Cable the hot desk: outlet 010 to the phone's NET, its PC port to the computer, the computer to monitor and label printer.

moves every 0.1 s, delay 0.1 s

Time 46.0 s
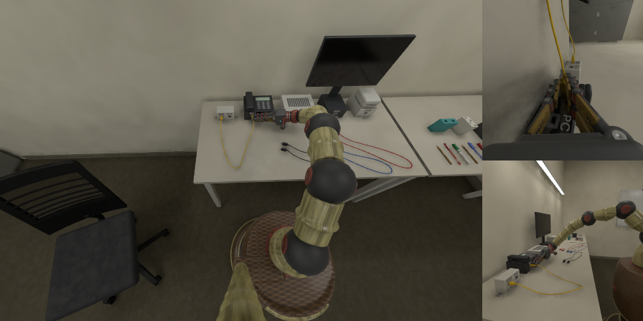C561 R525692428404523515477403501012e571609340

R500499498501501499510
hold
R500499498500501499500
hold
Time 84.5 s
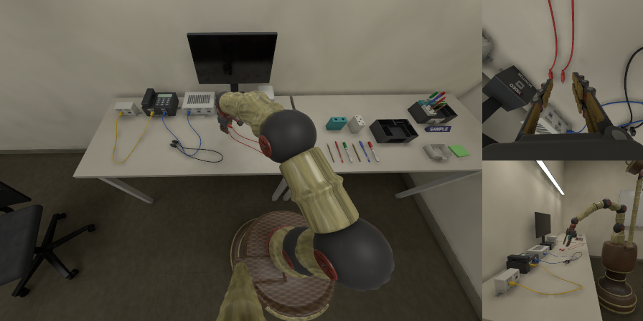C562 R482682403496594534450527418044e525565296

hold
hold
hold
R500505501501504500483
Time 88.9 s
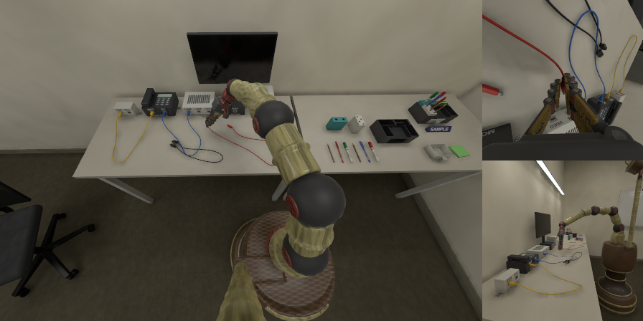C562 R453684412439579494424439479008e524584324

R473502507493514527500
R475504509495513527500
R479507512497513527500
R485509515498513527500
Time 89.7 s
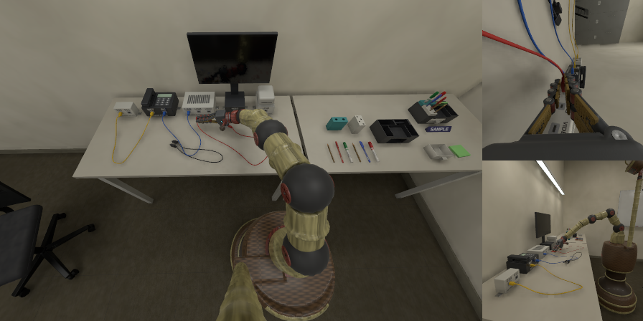C562 R439689422404523515477403502008e527608330

R500500510
hold
R501499499
Re500513496
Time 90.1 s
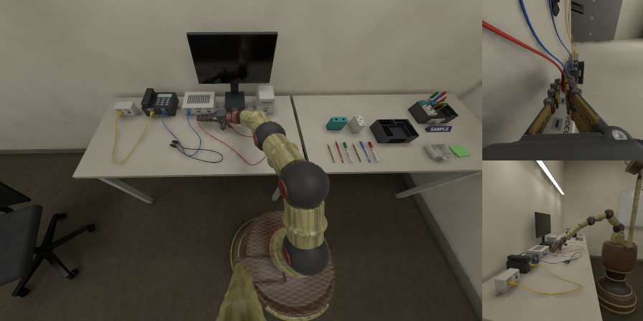C562 R439690426403521516480402503008e527613332

hold
hold
hold
R501499503
R501500507501501501500
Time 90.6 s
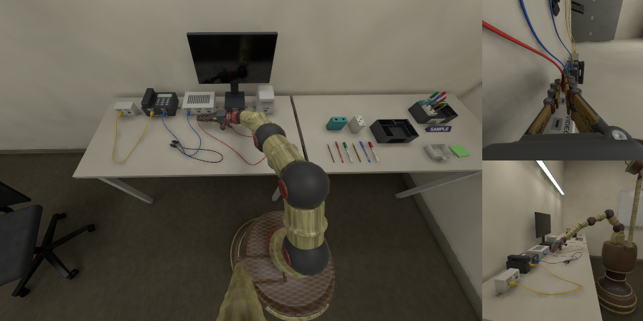C562 R439691426403521516479402503008e527614331

R501501511
R501501511501501502500
R501500510
R501498508
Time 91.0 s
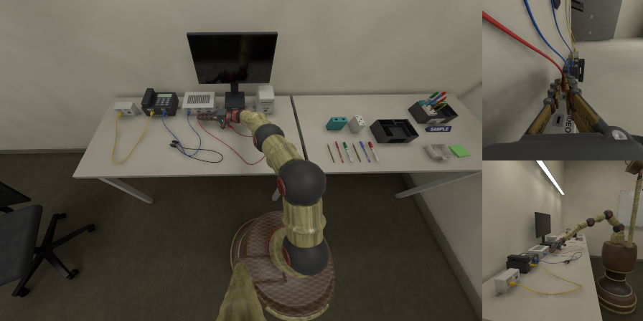C562 R439692430403519517481402502008e527618334

R501496506
R501497504
R500497504
R500498503
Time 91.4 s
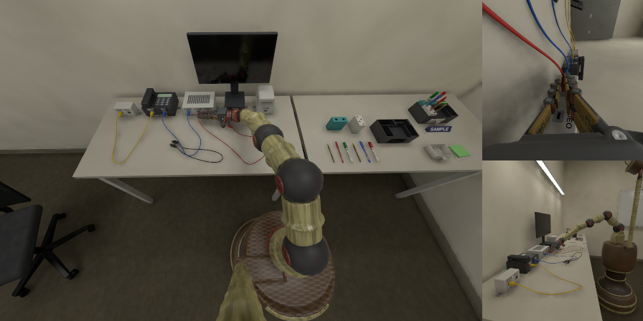C562 R439692433403519517481402502008e527620335

R500498502
R501498502500501500500
hold
hold
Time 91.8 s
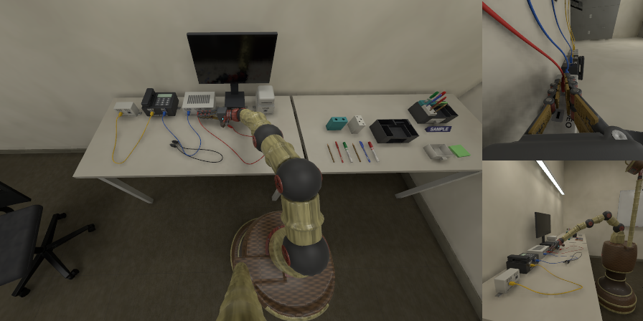C562 R438692434403519517481402502008e527621337

R500498504
R499498506500502500500
R498498510500503499500
R497498512500504499500
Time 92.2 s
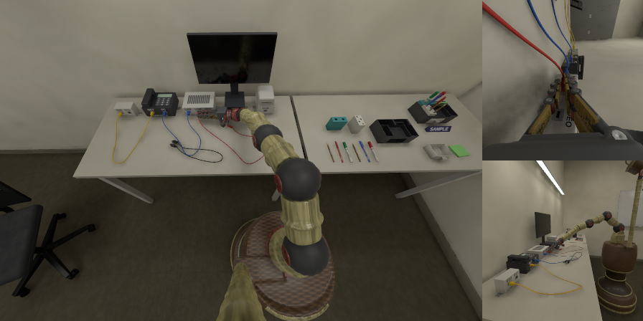C562 R438692435403518517482402502008e526622337

R497498513
R497498511
hold
hold
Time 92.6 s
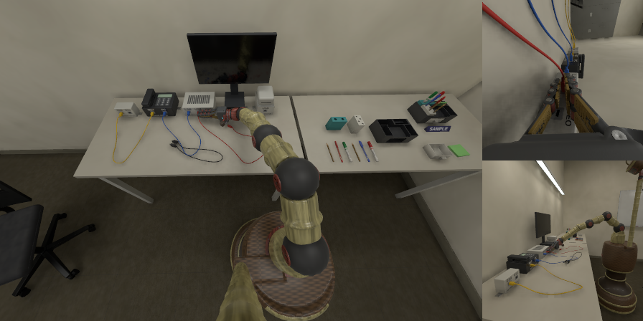C561 R437692438403519517481402502008e525623339

hold
R498498507501502500500
R499498503500500500500
R500498500
R500498498500501499510
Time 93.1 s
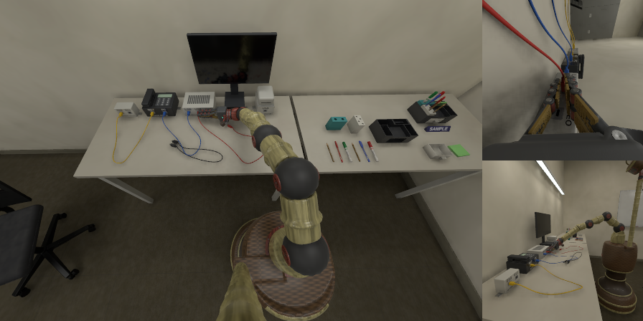C562 R438692437403518516482402502008e526624339

R500498497500501499509
hold
R501498498
hold
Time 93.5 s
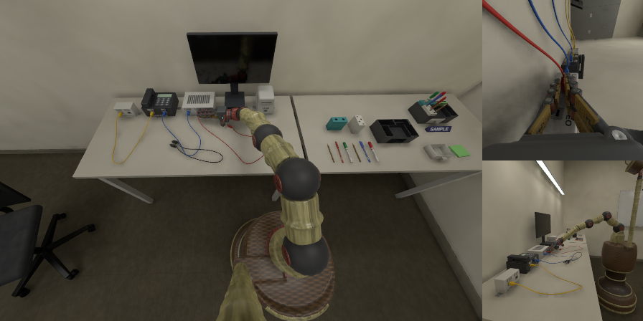C562 R438692435403519517481402502011e526622337

hold
hold
hold
hold
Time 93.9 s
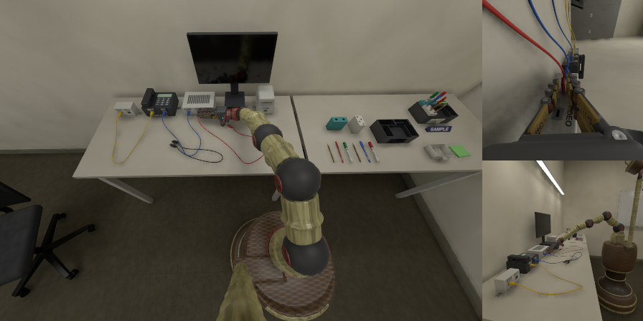C562 R438692435403519517481402502017e527621337

R510489496e505500498
R519480492500499499500e510492494
R521470489500494493500
R516469487500487486500
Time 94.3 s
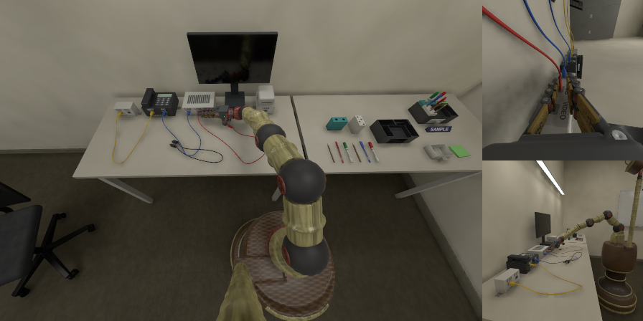C562 R443688433403520516480402502017e529619334

R516472485500482480500
R523480483500481477513
R531486482502480476500
R535492481504480477500
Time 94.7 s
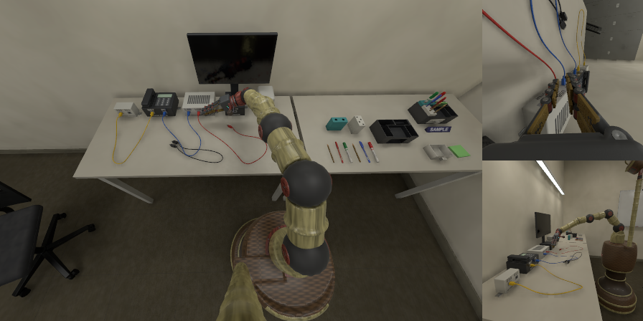C562 R450679428411545495455411494017e531607335

R537498481505480477500
R537500482506480477500
R537499482507480477500
R537499483509480478500
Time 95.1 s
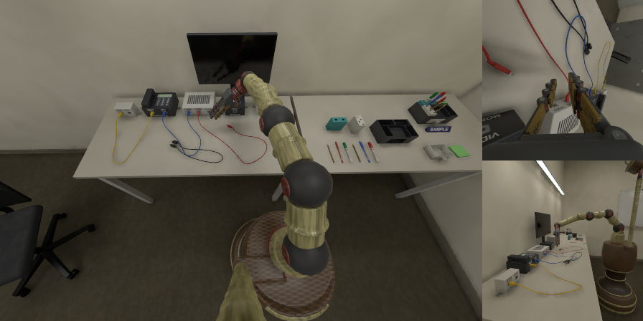C562 R464678421433571478434430473030e531599336

R538499483510480479500
R538498483511480479500
R537499483513481480500
R537499483514481481500e494481477
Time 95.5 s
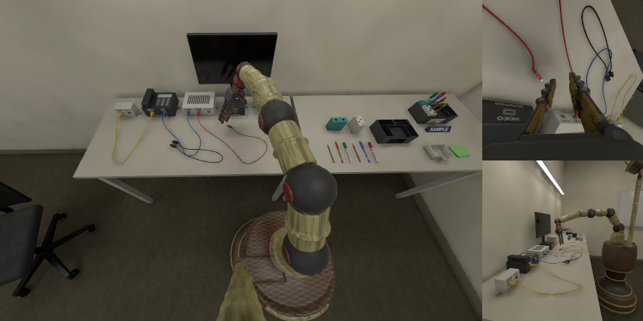C562 R479679414462589475429455446030e529591332

R538499483515481481500
R537501484516481482500
R531503487516482485500
R525509489513485488500
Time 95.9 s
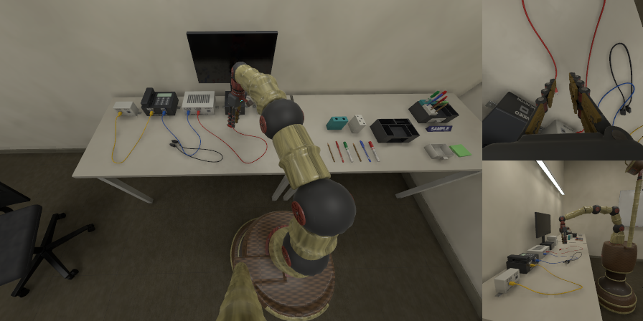C562 R494678408490599490439485422030e528579320

R516513493509490492500
R508514497505495496500
R503509499502498498500
hold
